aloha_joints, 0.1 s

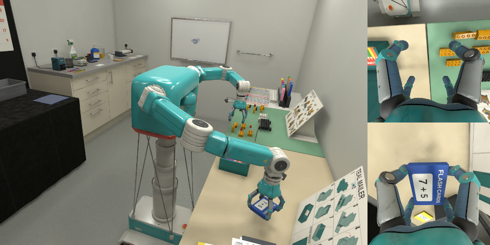R joints 73 54 -79 61 94 -76 97, 573 -387 871, 0 0 -100, 23 -97 0, 91, tips 0 -54 124, 49 0 123, 0 51 123, -51 0 123. L joints 59 74 -59 124 86 -88 15, 374 301 932, 0 1 -100, -67 75 1, 100, tips 0 57 123, 57 0 123, 0 -56 123, -57 0 123. Torso joints 447. Base. Camera 474 -1134 1511, -28 87 -41, 94 33 5
[1.036, 1.288, -1.023, 2.169, 1.495, -1.534, 0.253, 0.79, 0.000, 0.057, 0.123, 0.057, 0.000, 0.123, 0.000, -0.056, 0.123, -0.057, 0.000, 0.123, 1.272, 0.946, -1.375, 1.056, 1.636, -1.334, 1.691, 0.72, 0.000, -0.054, 0.124, 0.049, 0.000, 0.123, 0.000, 0.051, 0.123, -0.051, 0.000, 0.123, 0.447, 0.000, 0.000, 0.000]

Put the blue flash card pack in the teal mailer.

[1.027, 1.284, -1.029, 2.168, 1.484, -1.527, 0.253, 0.79, 0.000, 0.057, 0.123, 0.057, 0.000, 0.123, 0.000, -0.057, 0.123, -0.057, 0.000, 0.123, 1.291, 1.006, -1.367, 1.275, 1.615, -1.355, 1.795, 0.61, 0.000, -0.047, 0.124, 0.034, 0.000, 0.122, 0.000, 0.032, 0.122, -0.033, 0.000, 0.121, 0.452, 0.000, 0.000, 0.000]
